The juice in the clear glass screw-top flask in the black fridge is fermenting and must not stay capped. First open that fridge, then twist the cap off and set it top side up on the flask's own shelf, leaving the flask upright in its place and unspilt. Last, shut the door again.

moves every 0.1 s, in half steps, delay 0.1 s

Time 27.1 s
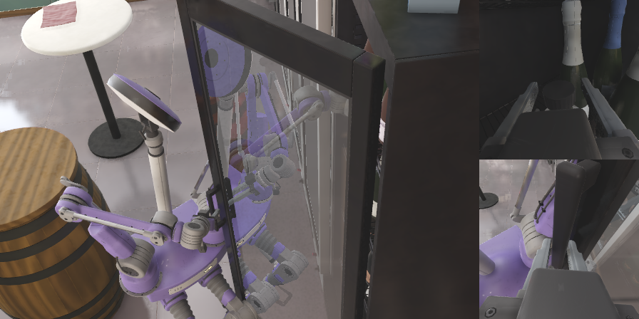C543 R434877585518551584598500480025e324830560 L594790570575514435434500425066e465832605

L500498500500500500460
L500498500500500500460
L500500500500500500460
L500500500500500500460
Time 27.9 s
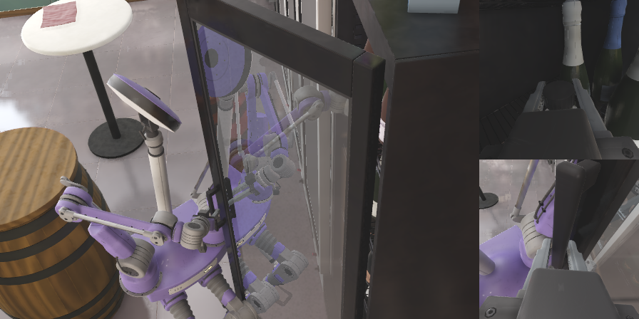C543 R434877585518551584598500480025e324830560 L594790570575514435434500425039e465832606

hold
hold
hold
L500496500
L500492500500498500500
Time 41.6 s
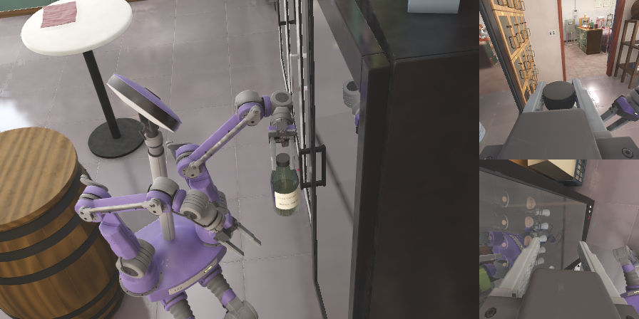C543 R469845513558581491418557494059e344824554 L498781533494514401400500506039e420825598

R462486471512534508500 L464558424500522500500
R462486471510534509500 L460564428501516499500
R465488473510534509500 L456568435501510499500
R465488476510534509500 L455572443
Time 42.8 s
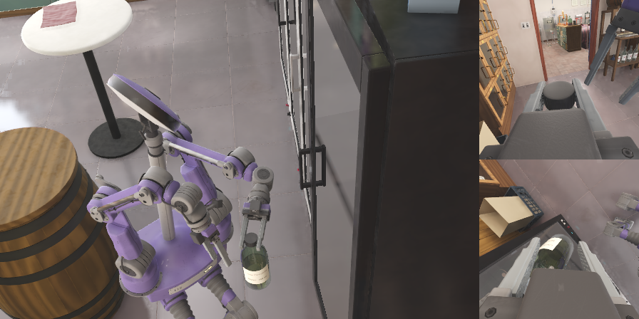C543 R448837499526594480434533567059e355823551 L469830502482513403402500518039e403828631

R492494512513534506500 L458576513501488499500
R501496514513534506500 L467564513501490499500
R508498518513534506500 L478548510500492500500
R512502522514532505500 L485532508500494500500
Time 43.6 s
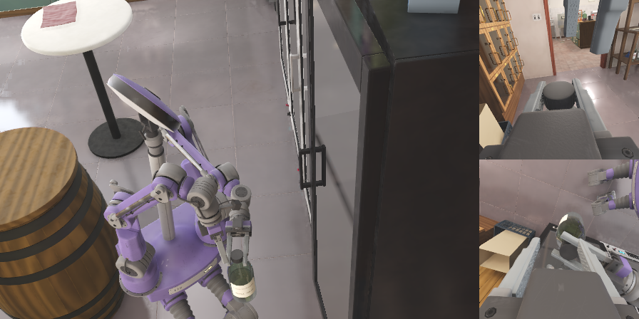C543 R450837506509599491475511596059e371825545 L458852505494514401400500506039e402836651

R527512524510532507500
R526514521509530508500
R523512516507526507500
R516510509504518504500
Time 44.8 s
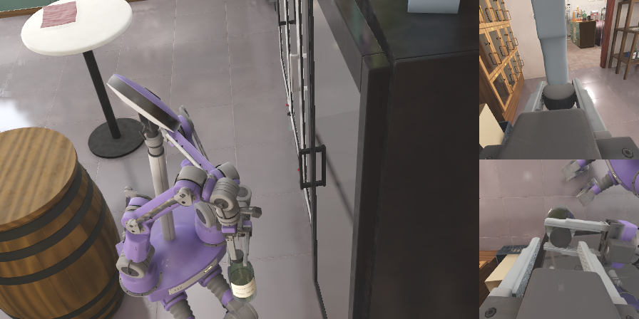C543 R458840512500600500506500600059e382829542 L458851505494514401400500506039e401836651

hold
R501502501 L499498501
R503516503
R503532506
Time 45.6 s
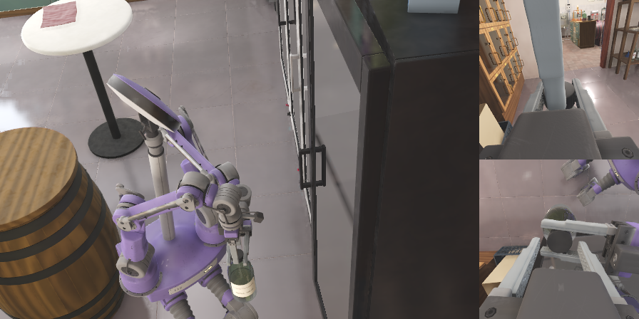C543 R459848513500600500506500600059e375826544 L458851505494514401400500506039e401836651

R499510501
R499504501501500501500
R500500500
R500498500500500500460
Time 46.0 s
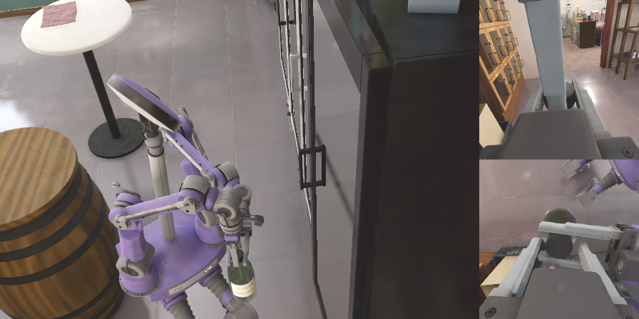C543 R459851513500600500506500600059e373826545 L458851506494514401400500506039e401836651

R500498500500500500460
R499500501500500500460
R500500500500500500460
R500500500500500500460
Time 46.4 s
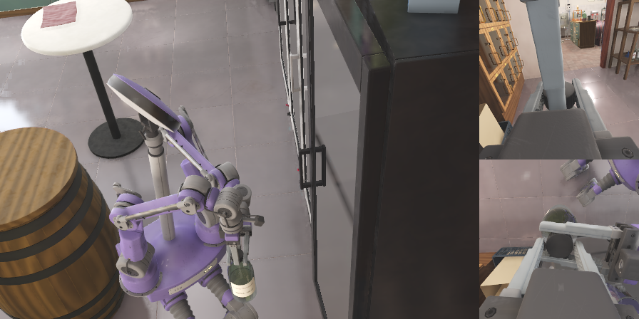C543 R459851513500600500506500600041e373826544 L458851505494514401400500506039e401836651

hold
hold
hold
L499500501500500500516
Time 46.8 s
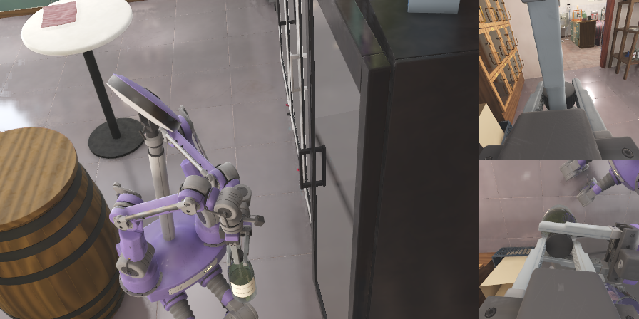C543 R459851513500600500506500600040e373826544 L458851505494514401400500506039e401836651

hold
hold
hold
hold
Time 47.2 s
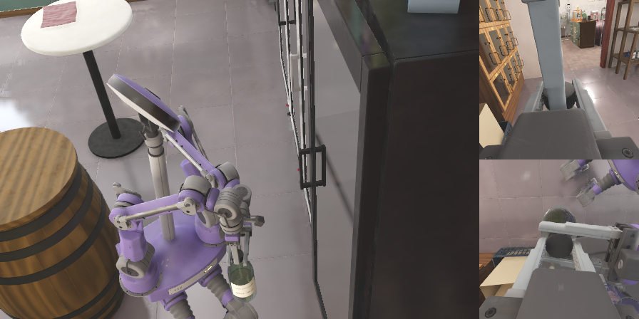C543 R459851513500600500506500600040e373826544 L458852505494514401400500506039e401836651

hold
L500500500
hold
L500508500503500500500
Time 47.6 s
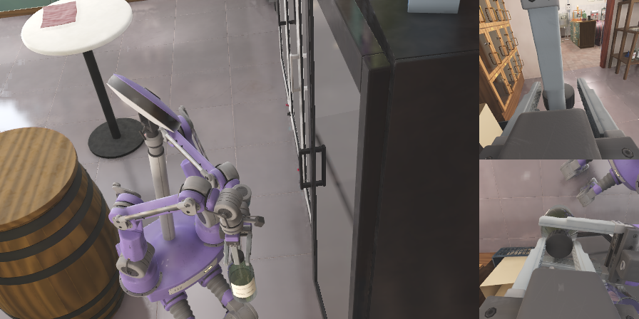C543 R459851513500600500506500600040e373826545 L458851506494514401400500506055e401836651

L501524501504500498500
L501532501506500500500
L500532500506500500500
L499524501
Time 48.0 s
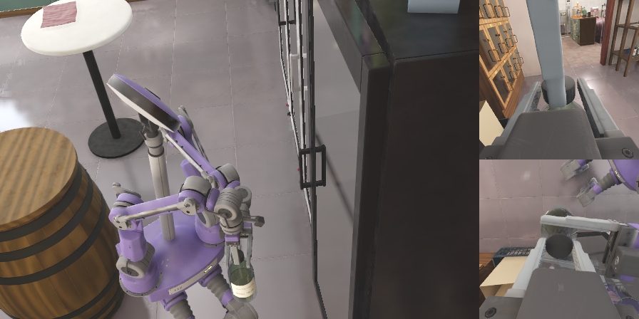C543 R459851513500600500506500600040e373826545 L458855506494516402400500506055e401836651

hold
L500502500
L500500500501500501460
L500500500501500501460
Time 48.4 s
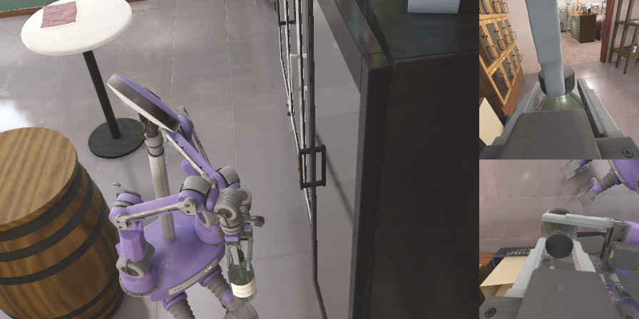C543 R459851513500600500506500600040e373826545 L458859506494518402400500506055e401836651

L500498500500500500460
L500500500500500500460
L499504501500500500461
R499490499499492499500
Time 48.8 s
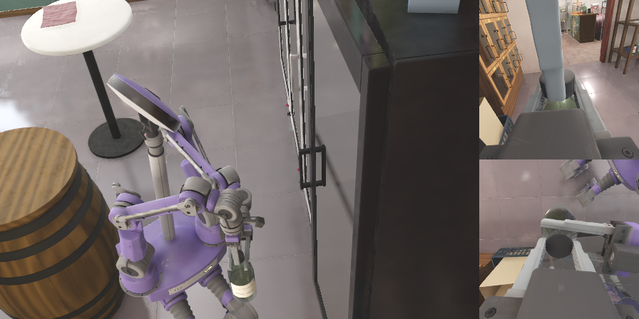C543 R459852513500600501506499600040e372826545 L458858506494518402400500506039e402836651

R499490499499484499500
R499490499499478499500
R500490500499472499500
R500490500499466499500
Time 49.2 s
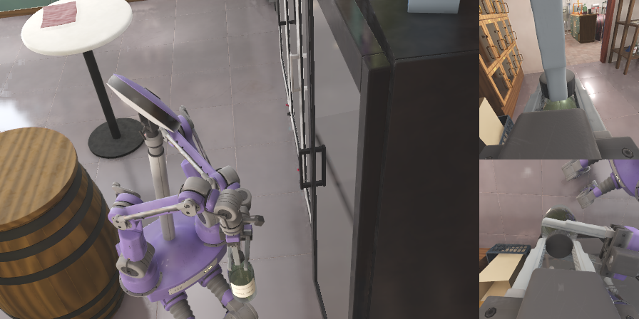C543 R459852513500600501497499600040e372826545 L458858506494517402400500506038e402836651

R500490500499460499500
R499490499499450499500
R499490499497440500500
R499490499497430500500
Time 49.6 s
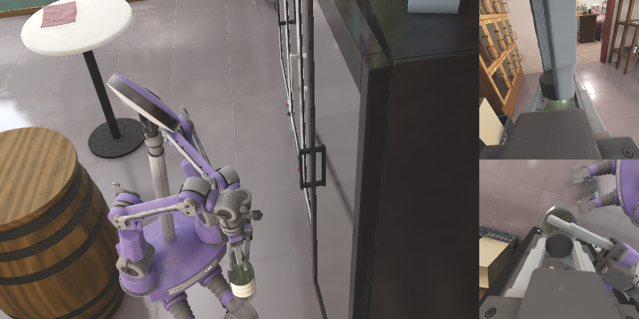C543 R459852513500600501467499595040e372826545 L458858506494517402400500506038e402836651

R499488499499418499500 L499504501
R499490499499406499500
R501490499499396499500
R500488500499390499500
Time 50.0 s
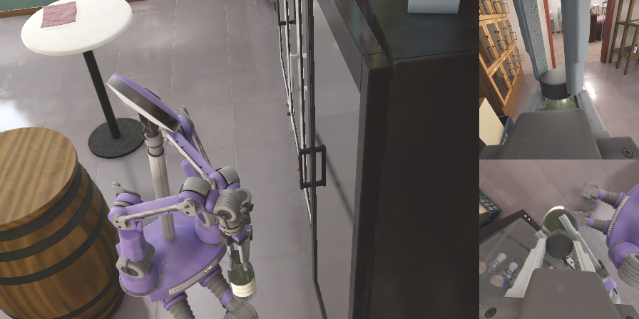C543 R459852513500600501421499561040e372826545 L458858505494517402400500506038e402836651

R500488500499390499500
R500488500499392499500
R500490500497392500500
R500490500497392500500 L497504500
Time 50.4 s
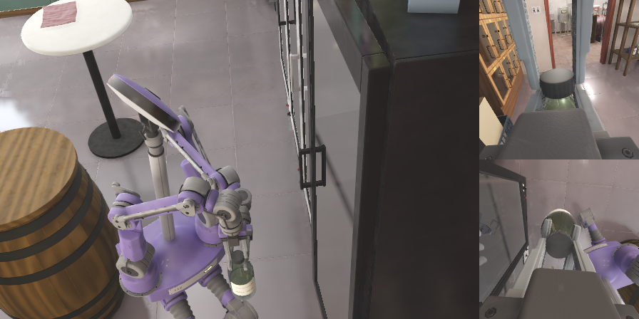C543 R459852513501600501401501485040e372826545 L458858506494517402400498506036e401836651

R499488501499392501500 L497502500
R499490501497390503500 L497502500
R499490501496390502500 L497502500
R500492500496390502500
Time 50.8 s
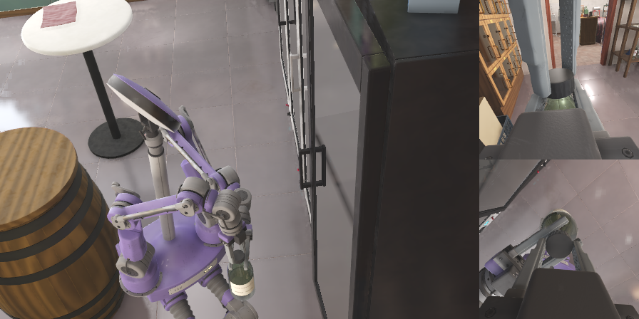C543 R459852513502600502441503419040e372826545 L458858506494516401400498505036e401836651

R499492499496390502500 L497502500504502496500
R499492499496390502500 L497500500
R501492499494392500500
R501494499496392499500 L497500500
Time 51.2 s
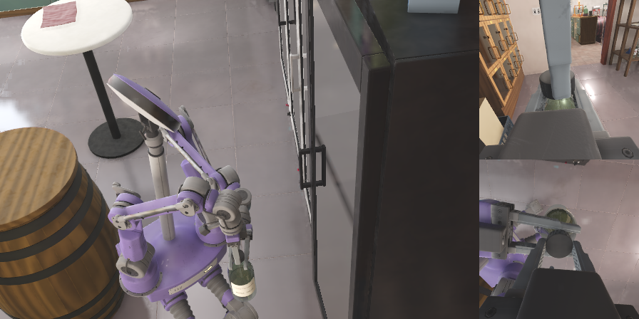C543 R459851513500600502517502402040e373826545 L458857506495516402400499505035e401836651

R500494500496390499500
R500494500497390497500 L497498500
R501494501499390499500
R501494501499392499500 L499498499
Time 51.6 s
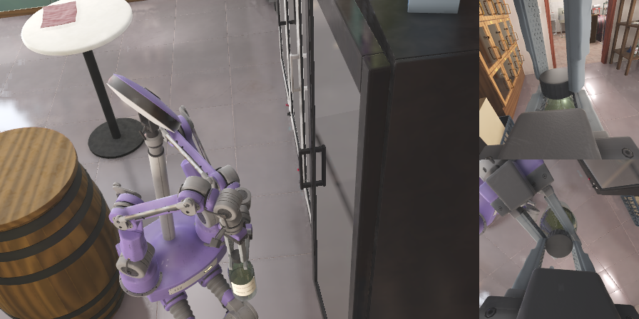C543 R459851513500600501583501444040e373826544 L458857506495517402400500506035e401836651

R501496501499392499500
R499496504500392500500
R499496504501392501500
R501500501501392501500
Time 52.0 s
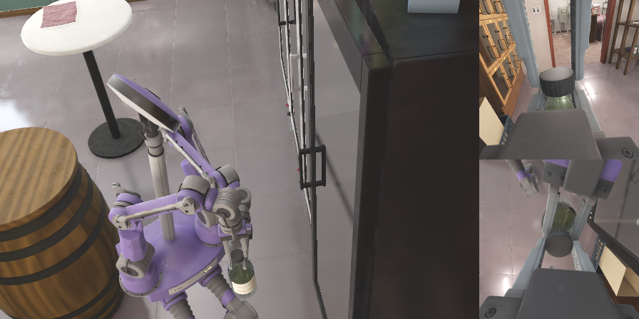C543 R459850513500600500598500520040e373826545 L458857506494518402400500506032e401836651

R500500503500396500500
R500500503501414499500
R499500501501436499500
R499498501500466500500
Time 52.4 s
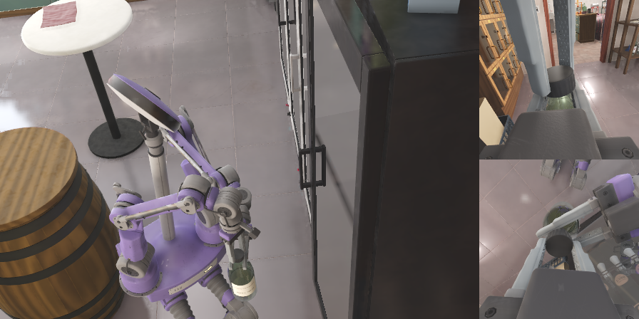C543 R459850513500600500558500581040e373826544 L458857506494518402400500506032e401836651

R499496501
R499496501
R499496501501500501500
R499496501
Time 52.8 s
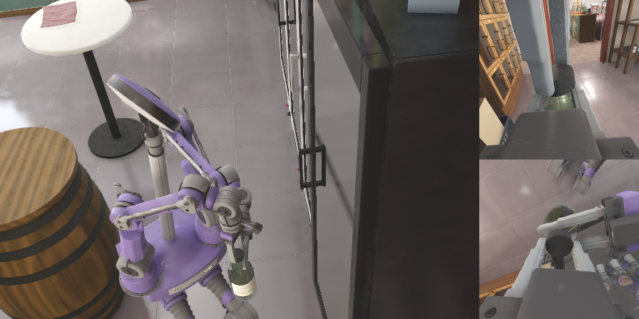C543 R459850513500600500545500589040e373826544 L458857506494518402400500506032e401836651

hold
hold
hold
R499502501
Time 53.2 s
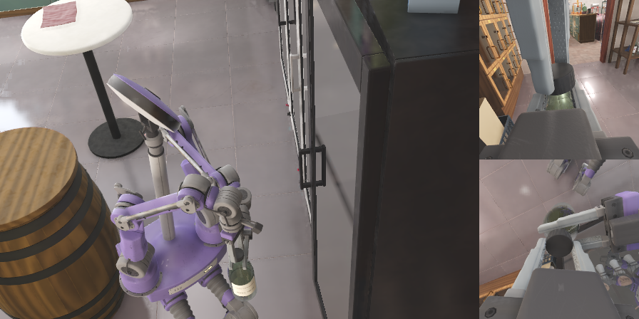C543 R459849513500600500545500589040e374826544 L458857506494518402400500506032e401836651

R499504501
R497506500
R497504500500500500517 L500496500
R499502501
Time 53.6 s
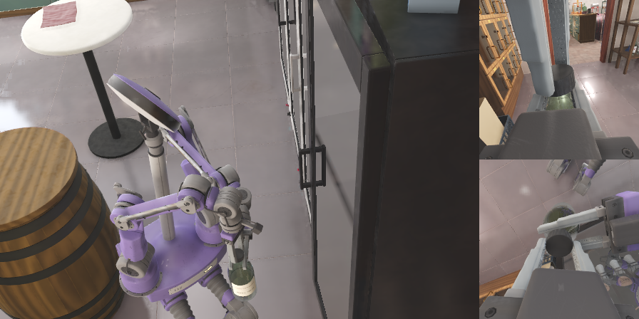C543 R459850513500600500545500589040e373826544 L458857506494518402400500506032e401836651

hold
hold
hold
hold
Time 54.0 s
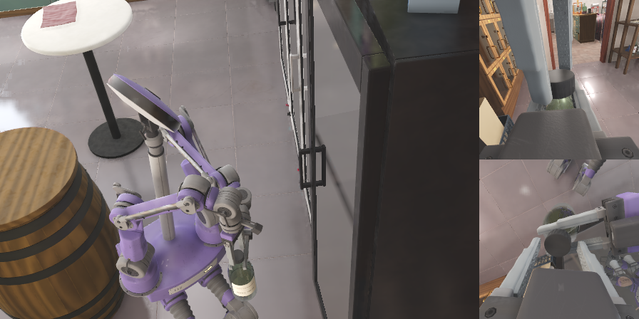C543 R459850513500600500545500589057e373826544 L458857506494518402400500506032e401836651

R500480500
R500458500
R497448500
R494452500501502501500
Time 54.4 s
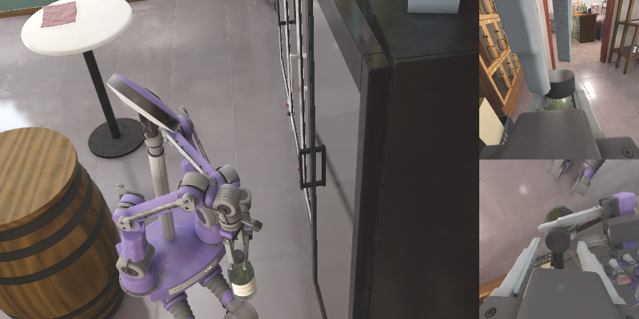C543 R459846513500600500545500589057e377827543 L458857506494518402400500506032e401836651

R480464501503508503500
R465476503503512506500 L500496500
R452482505503514508500 L504484498500502500500
R449486508503516508500 L510472495500504500500
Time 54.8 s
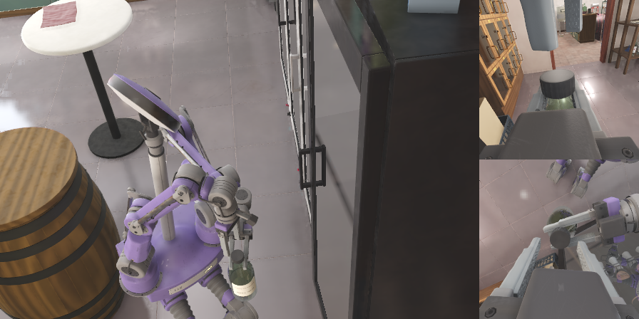C543 R455838513498600502549499587057e384829541 L458857506494518402400500506032e402836651

R452488511506518508500 L517458494501506499500
R455490516507518507500 L522440493500508500500
R467492521509518505500 L529424492500510500500
R477496525509518502500 L535418491499510499500
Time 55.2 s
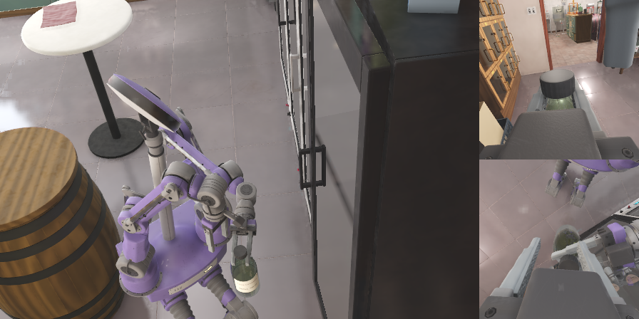C543 R445835516493600507560499580057e379828543 L462848504489519402401500511032e401833644

R490500526510520501500 L542416492499512499500
R498502528510520501500 L542414495499512499500
R509504532510522501500 L544414499500510500500
R514506535511522499500 L546414506497510500500
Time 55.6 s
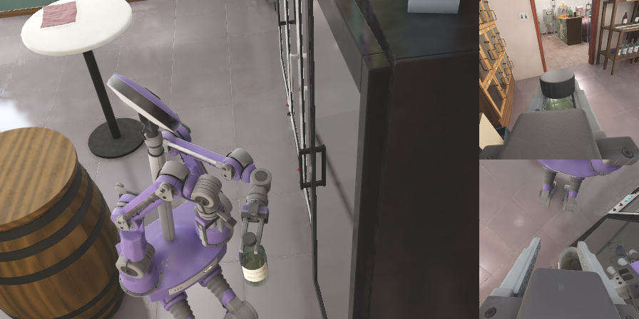C543 R442835521493599515571495570057e374826544 L470831503481519404402500520032e404828629

R519508533513522498500 L547416516497508500500
R524510533513522498497 L546420523
R527510536511520499500 L547422532499502499500
R527510536511520499500 L544424540
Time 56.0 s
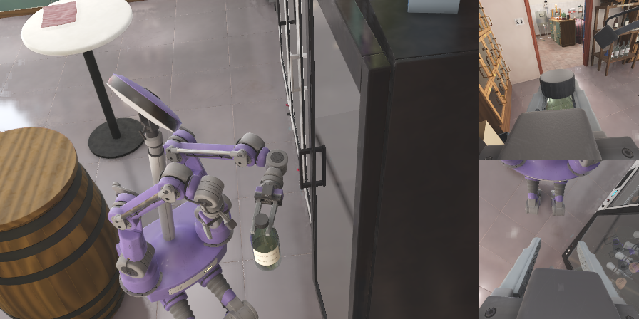C543 R446837528497597524582489556057e372826545 L480813506475519405403500525032e410825615

R530510535513522498500 L543428548497498500500
R530510535513522498500 L542430552497494500500
R530510538511522499500 L541432559497490500500
R533512538511522499497 L538436565497486500500
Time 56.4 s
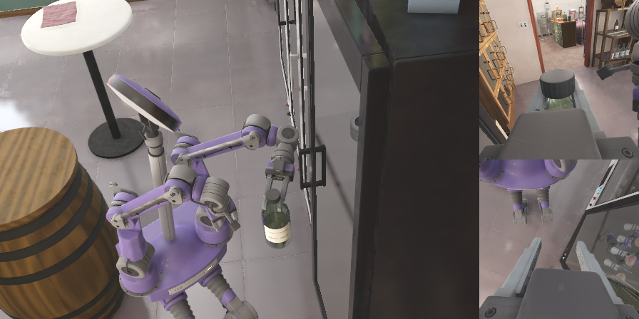C543 R452839536502595532590484542054e370825545 L490798516477519405403500524032e418824605

R534512537513522498500 L533442571497480500500
R533510535513522498500 L530448574497476500500
R533510538513522498500 L529452578497472500500
R534510539511522499497 L532456581497470500500
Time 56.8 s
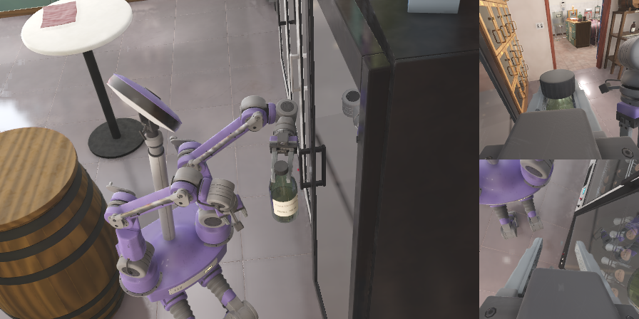C543 R460841544509591540595480524051e369825546 L498786531490519402401500510032e422825598

R534510537511522499500 L534462585497468500500
R534510537513520498500 L532470589499466499500
R534510537514520499500 L528478591499466499500
R534510537514522499497 L527484592497466500500
